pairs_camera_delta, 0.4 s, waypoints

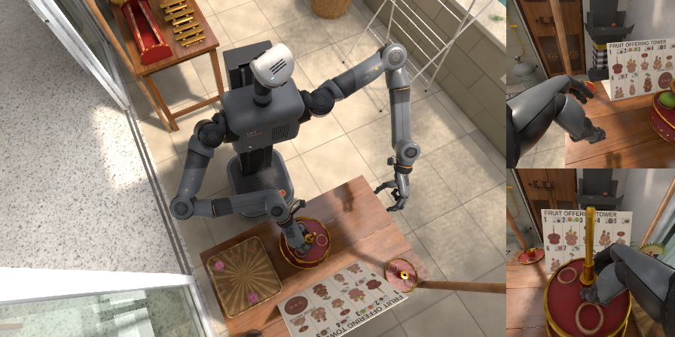R 216 278 1092, 58 26 77, 9 92 -38, 31, tips 17 24 123, 26 72 125, 6 70 124, -14 43 57. L 537 129 1129, -47 58 67, -51 -79 34, 66, tips 17 -5 124, 27 -88 125, 6 -88 125, -13 -40 66. Base. Camera 1335, -3 -37 -93

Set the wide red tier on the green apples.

R: position x=+0 y=+0 z=+0 grip=+15 thumb thumb_x=+0 thumb_y=-8 thumb_z=+0 index index_x=+1 index_y=+7 index_z=+0 middle middle_x=+0 middle_y=+8 middle_z=+0 ring ring_x=+0 ring_y=-3 ring_z=+7 | L: position x=+0 y=+0 z=+0 grip=+1 thumb thumb_x=-1 thumb_y=+0 thumb_z=+0 index index_x=+0 index_y=+1 index_z=+0 middle middle_x=+0 middle_y=+0 middle_z=+0 ring ring_x=+0 ring_y=+0 ring_z=+0 | base forward=+0 left=+0 turn_left=+0.0
